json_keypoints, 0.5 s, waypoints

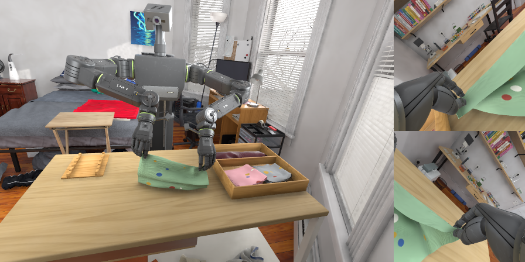R 571 -95 140, 4 -14 -99, 99 -13 6, 0, tips 13 37 103, 18 46 106, 2 42 104, -11 39 102, -23 40 92. L 603 117 90, 5 -6 -100, -99 13 -6, 0, tips 14 -37 103, 17 -48 106, 1 -45 104, -11 -40 102, -23 -41 92. Base. Camera 1226 -97 499, -89 26 -37, 25 96 8
{"right": {"points": [566.0, -77.7, 258.3, 560.9, -93.5, 139.1, 580.7, -96.1, 140.3], "thumb": [12.6, 37.5, 102.9], "index": [18.5, 45.6, 106.4], "middle": [1.5, 41.6, 103.8], "ring": [-10.8, 38.6, 102.0], "little": [-22.6, 40.2, 91.6]}, "left": {"points": [596.7, 124.4, 209.3, 593.4, 118.1, 89.0, 613.1, 115.4, 90.3], "thumb": [13.9, -36.6, 102.7], "index": [17.4, -48.0, 105.7], "middle": [0.6, -45.2, 104.3], "ring": [-10.8, -40.2, 102.2], "little": [-23.0, -41.5, 91.7]}, "base": [0.0, 0.0, 0.000]}

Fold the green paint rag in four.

{"right": {"points": [570.5, -77.8, 260.1, 565.3, -94.4, 141.0, 585.1, -97.1, 142.2], "thumb": [18.4, 72.0, 79.0], "index": [15.0, 19.0, 92.2], "middle": [4.1, 33.2, 99.2], "ring": [-10.8, 38.9, 102.0], "little": [-22.7, 40.6, 91.6]}, "left": {"points": [598.7, 123.9, 210.1, 595.6, 117.1, 89.9, 615.4, 114.3, 91.3], "thumb": [18.1, -69.5, 80.6], "index": [16.2, -24.3, 93.6], "middle": [4.1, -35.3, 98.8], "ring": [-10.7, -40.7, 102.2], "little": [-22.8, -42.1, 91.7]}, "base": [0.0, -0.2, 0.000]}
